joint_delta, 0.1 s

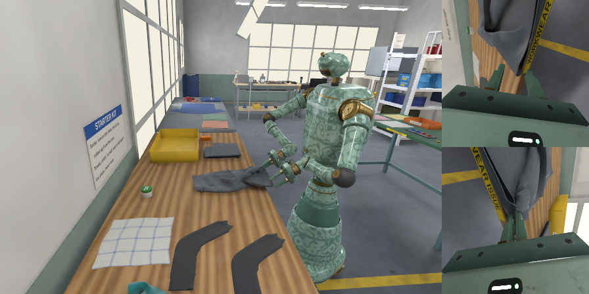R joints 63 20 -126 113 30 -116 72, 379 -85 851, 82 0 -57, 57 -1 82, 4. L joints 28 37 -88 119 0 -98 32, 366 123 855, 82 -1 -58, -58 1 -82, 44. Torso joints 397. Base. Camera 780 1277 1518, -9 -93 -36, -100 8 2

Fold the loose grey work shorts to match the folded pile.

R500500500500499499500497 L474508506545498460498503 B500500500
